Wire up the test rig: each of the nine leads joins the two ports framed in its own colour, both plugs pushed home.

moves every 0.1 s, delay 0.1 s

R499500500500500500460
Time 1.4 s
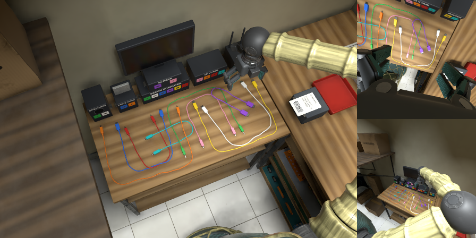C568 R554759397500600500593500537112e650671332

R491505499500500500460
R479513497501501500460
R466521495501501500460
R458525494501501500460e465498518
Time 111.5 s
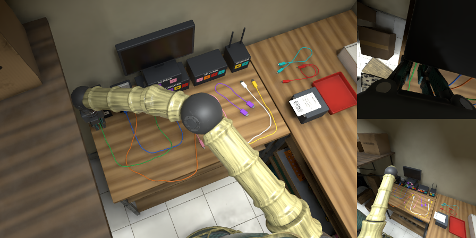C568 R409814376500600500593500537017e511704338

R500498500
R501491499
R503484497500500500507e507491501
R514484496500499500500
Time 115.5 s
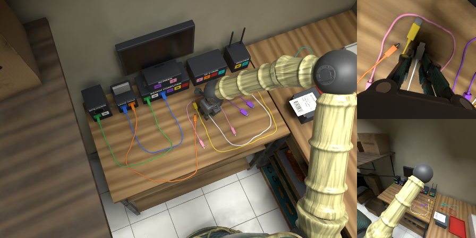C568 R526825393496600507583500556024e594673352

hold
hold
hold
hold
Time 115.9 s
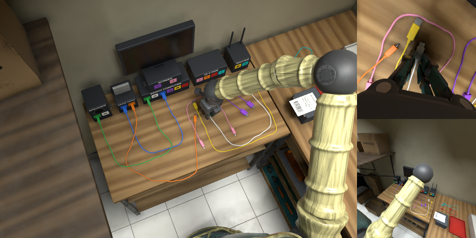C568 R526825393495600507583500556015e594673352

hold
R499484499e510493495
R498467497e518485487
R494453493500501500500e519479481
R490449490500502500500e515477478
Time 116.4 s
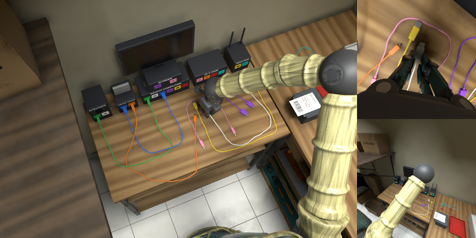C568 R525815392495600507583500556015e599668347

R485448487500503500500e510475475
R483450483500503500500e506476475
R480451479500503500500e502477474
R477454477499503500500e498479476
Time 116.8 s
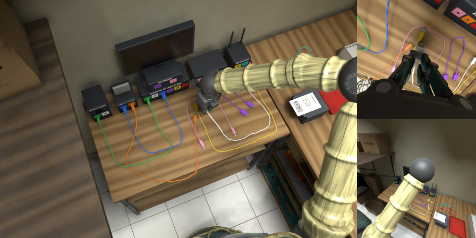C568 R520796387495600508585500553015e602659338

R473459478499504500500e491481478
R467466480500505500500e483485482
R460489487500505500500
R454513496499504500500
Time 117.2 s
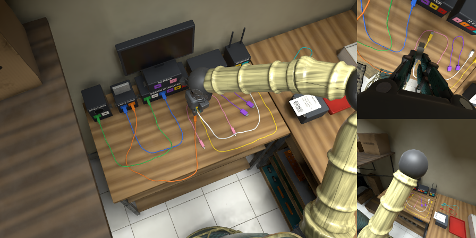C568 R508778377496600508588500548015e598651328

R455532504499504500500
R460539507500504501500
R467543507501504501500e455523518
R471545510501503501500
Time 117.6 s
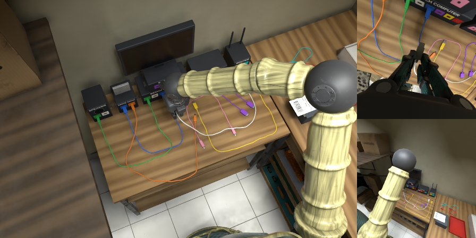C568 R490788378497600507591500542015e576656333

R473545517501503501500
R475539524
R480525530500501501500
R485512533e491525520
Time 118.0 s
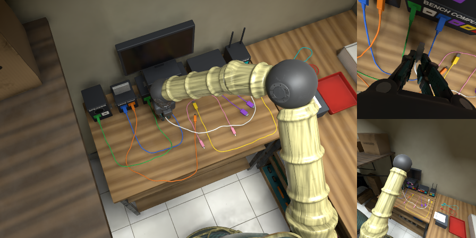C568 R476808386497600507592500538015e558671344

R490511527e494520516
R495515516501500500500e493515510
R498511507e495509505
hold
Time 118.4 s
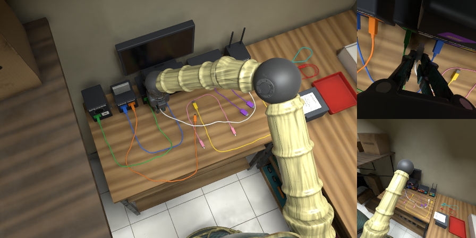C568 R473813395497600507593500538015e556677349

R501500500
hold
hold
hold
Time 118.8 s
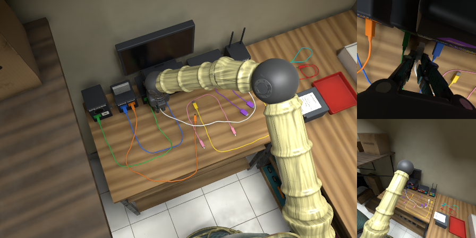C568 R472814396497600508593500538015e555678349

hold
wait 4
R500499503
R499498505
R498498507
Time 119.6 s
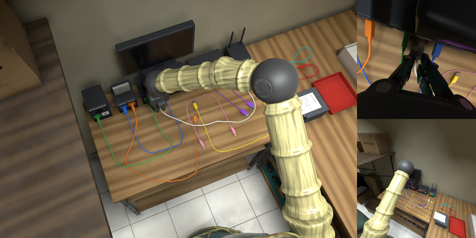C568 R473814397497600508593500538015e555678349

R497499507
R496500509
R496500510501500501500
R496500511503500501500
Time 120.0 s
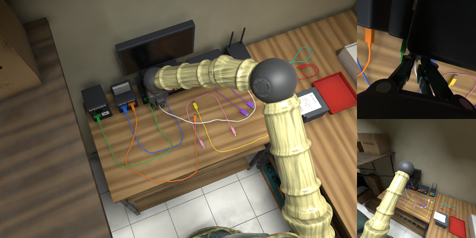C568 R471813400497600507593500538015e555681351

R495500513504500501500
R495500511
R496500509
R498500505501500501500
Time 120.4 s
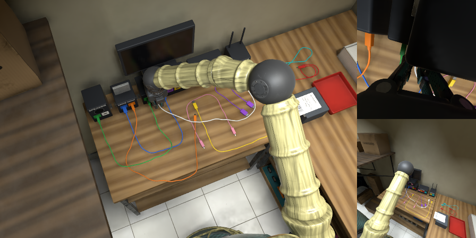C568 R471813401497600508593499538015e554681350

R500500501500500501500
R501500500
hold
hold
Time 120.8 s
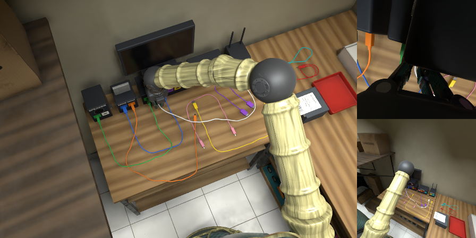C568 R471813401496600508593500538015e555680350

R500500500500500499510
R500500500500500499507
R500500500500500500500
hold
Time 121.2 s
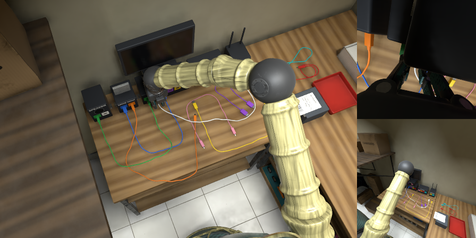C568 R471813401497600508593500538022e554680350

R500495499
R500487497
R508483497e513490497
R520485497500499500503
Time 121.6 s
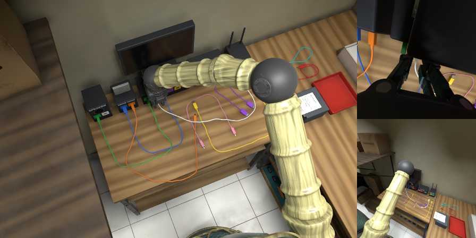C568 R472809400497600508593500538022e557678349

R534492502499498500500
R544498509498497499500
R550500513498497499500e541498508
R552501514499497499500e544499508
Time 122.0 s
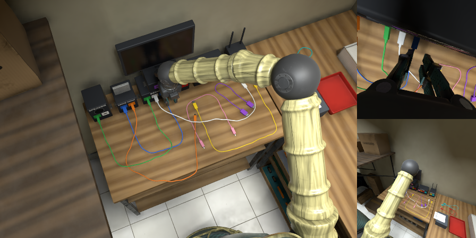C568 R487807402497600507591500541025e567675350

R552501514499497499500
R551500514499496499500
R551500515499496499500
R552501514498497499500e543504504
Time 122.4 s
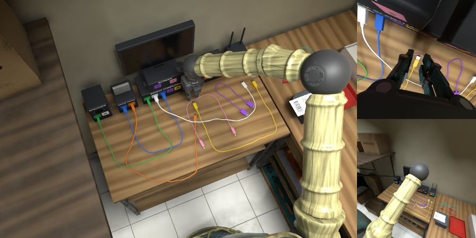C568 R510807409497600505589500546025e586674352

R552501515498497499500e544506504
R552501515499496499500e542506501
R552501514499496499500e540505499
R551500514499497499500e539506498
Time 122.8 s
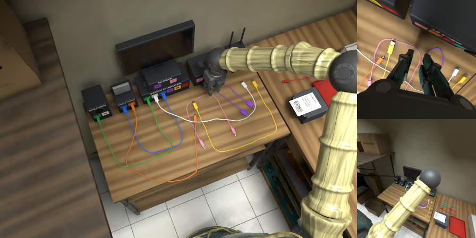C568 R533808415498600503586500550025e605676354

R550500514499497499500e538507498
R551501514499497498500e537509497
R551504514499497498500
R550509514499497499500
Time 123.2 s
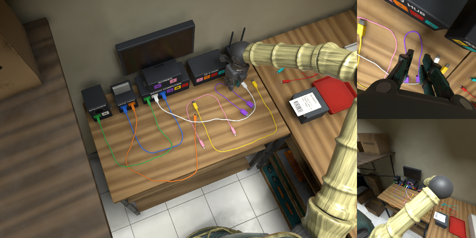C568 R558809422499600501584500555025e627681352

R542514513
R533520509500499499500e518515504
R519518505
R508509502
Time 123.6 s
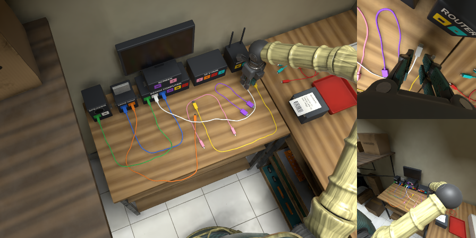C568 R572816426500600500582500557025e634685352

hold
hold
hold
hold
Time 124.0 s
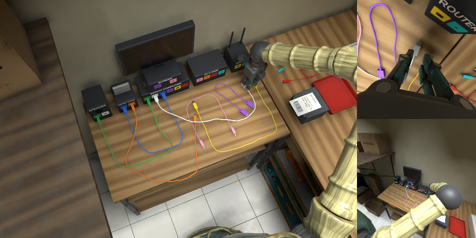C568 R573817426500600500582500557025e635686353

R497509497500504500500
R494518494500507500500
R495521495
R498517498
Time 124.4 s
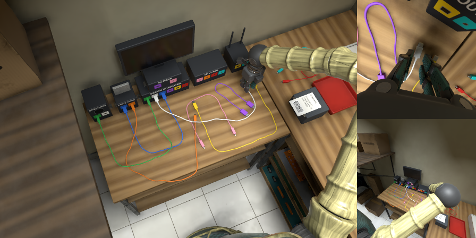C568 R572822425500600500586500551025e633687354

R500509499
hold
hold
R500500500500500500475
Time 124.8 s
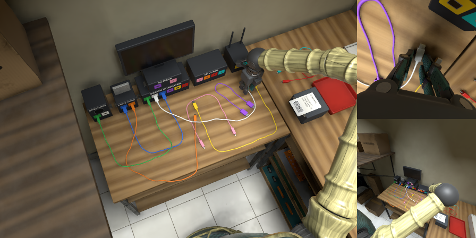C568 R572825425500600500586500551025e631689356

R500500500
hold
hold
hold
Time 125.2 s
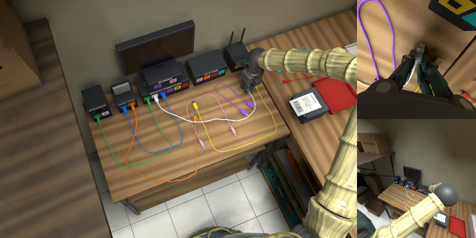C568 R572825425500600500586500551015e631689356

hold
R501483498
R502466496e513485485
R507454490500501500500e520480478
R511451483e522475472
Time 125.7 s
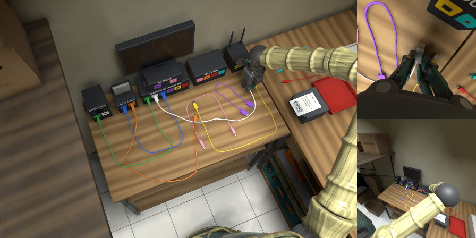C568 R572819424500600500586500551015e634685353

R510451476e521473468
R505453471e519473467
R500455466499501499500e515473467
R495457464e511474468
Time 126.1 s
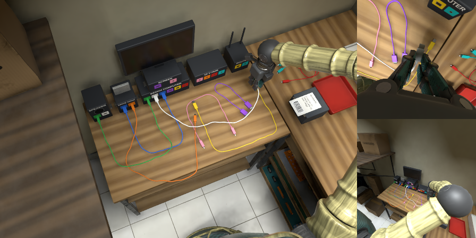C568 R576798415499600501586500551015e643674339

R491458463499501500500e509475467
R489459462499501500500e507477468
R484460463e503478470
R479461465499501500500e498479474
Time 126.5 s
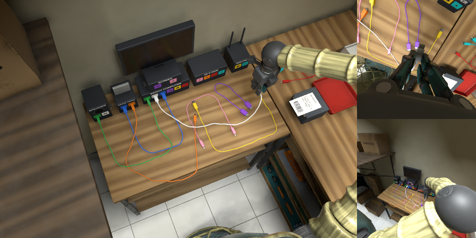C568 R573780399500600501587500549015e647663325

R472463468e491479478
R467465470499501500500e486480482
R462467473e481482486
R459469474499501500500e478483488
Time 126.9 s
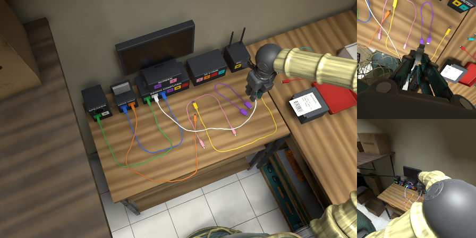C568 R560762384500600500588500548015e642651313

R458471475e476484490
R457471476500501500500e475484490
R456472476500501500500e473485490
R455473476e472486491
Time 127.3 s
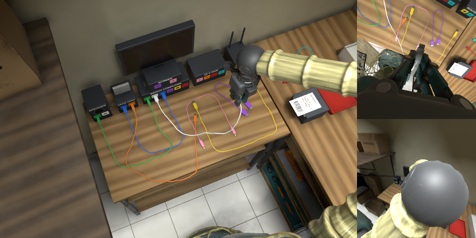C568 R545751374500600500588499547015e634646309

R455476477499501501500e471487492
R452478477e468488493
R450483478499501500500e465490495
R449486479500501500500e461491497
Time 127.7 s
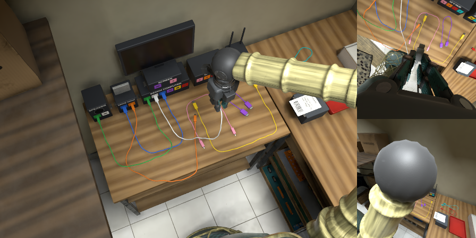C568 R525740364500600500589500546015e621640305

R448490480500501501500e460492498
R447492481500501501500e459494498
R448494481e458497499
R447495481500501501500e458498498
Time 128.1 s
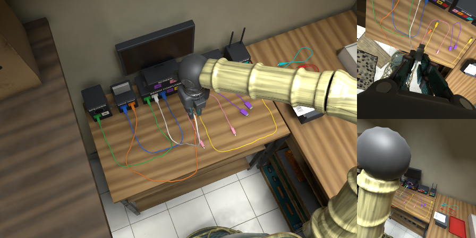C568 R503735355501600500590499544015e603636303

R447495481e457499497
R447495482500501501500e457500497
R447499483e455503498
R447505485500501500500e454506500
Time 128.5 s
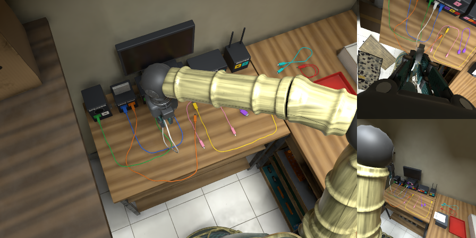C568 R480733347500600500590499543015e584635302

R449516489500502501500
R453527495
R460537500
R467544505500501500500
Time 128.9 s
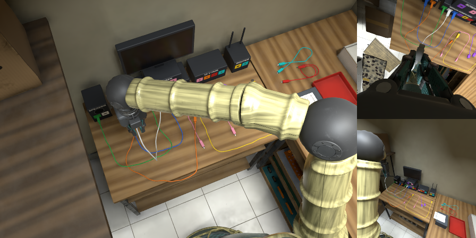C568 R456741342501600500591500541015e559641303

R472548508
R474549509500501501500e466522518
R475550509e467525519
R476551510500501501500e466526516
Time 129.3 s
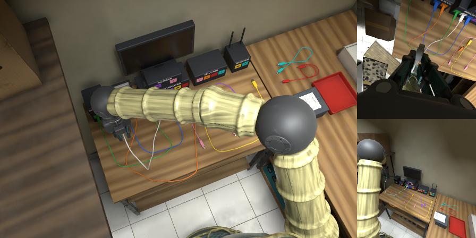C568 R443761345501600499592500540015e542651310

R477551510e467527514
R478551509501501501500e468528514
R482552509e470529514
R486553510501501500500e472530514
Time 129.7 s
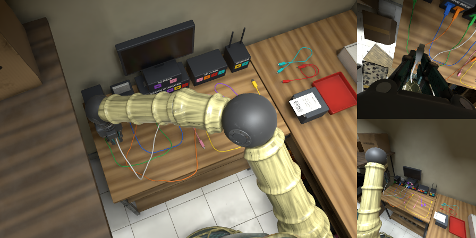C568 R434780349500600499592500539015e531660315

R488553513e479534522
R489550518501501501500e485538529
R486538531500501501500e488538529
R483523542e488537525
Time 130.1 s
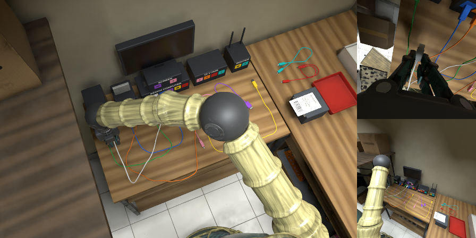C568 R428803354501600500592499538015e521675324

R483513543e490532520
R486509537e492527515
R490510527e493522511
R495515517
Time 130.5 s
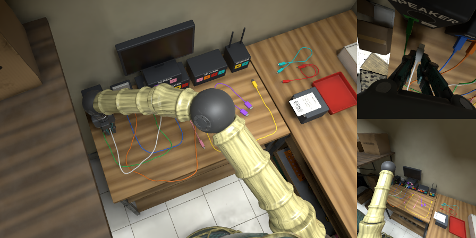C568 R421810371500600499593500537015e517690334

R498512508
hold
hold
hold
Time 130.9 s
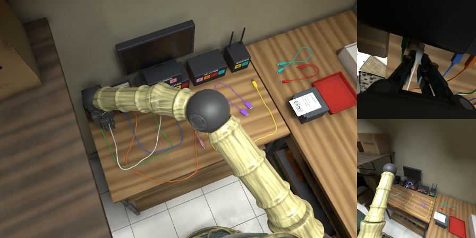C568 R420814375500600500593500537015e515695336

hold
R499500503
R498499506
R497500507
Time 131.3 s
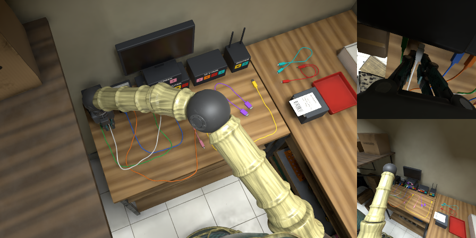C568 R419814376500600500593500537015e515695336

R497500507
R496500508501500500500
R496499510
R496500511502500501500
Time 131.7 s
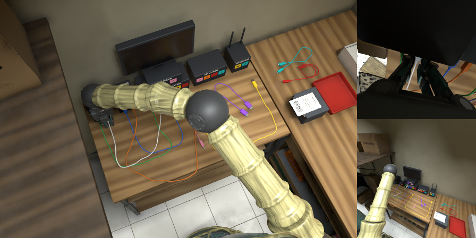C568 R418814379501600500593500537015e513698337

R495500513503500502500
R496500510503500502500
R496500509
R498500505502500501500
